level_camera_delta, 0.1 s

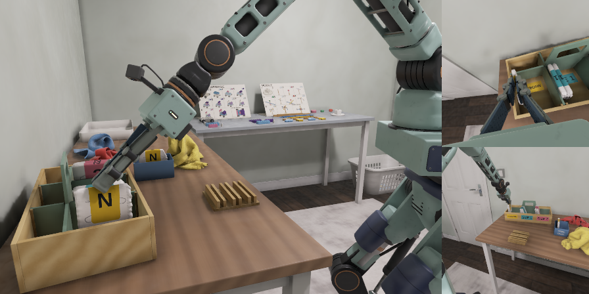R -196 170 486, -66 70 -29, -41 -1 91, 6. Base. Camera 328, 0 24 97, 100 2 0

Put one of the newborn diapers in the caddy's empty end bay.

R500528500500500500502 B500500500
